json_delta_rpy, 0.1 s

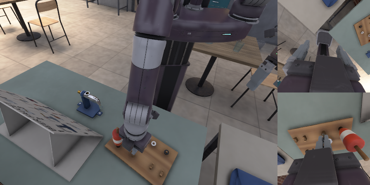R 464 -343 67, 0 0 -100, -68 -73 1, 8. L 406 83 309, 0 0 -100, 0 -100 0, 94. Base. Camera 689 -393 583, -70 15 -70, 14 99 7

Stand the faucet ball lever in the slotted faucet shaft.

{"right": {"position": {"x": 0.2, "y": 0.1, "z": 4.7}, "grip": 0.00}}
